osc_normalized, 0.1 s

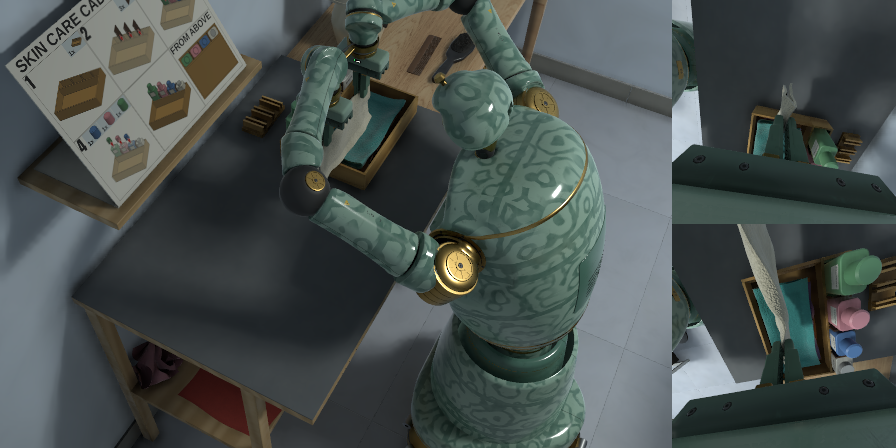R 517 -145 205, 0 1 -100, 100 -1 0, 4. L 519 29 207, 0 0 -100, 100 -1 0, 4. Base. Camera -58 1092 1481, 28 -54 -79, -89 -47 1

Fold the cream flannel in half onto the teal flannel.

[0.018, -0.089, 0.001, 0.000, 0.000, 0.000, 1.00, 0.016, -0.086, 0.001, 0.000, 0.000, 0.000, 1.00, 0.000, 0.000, 0.000]
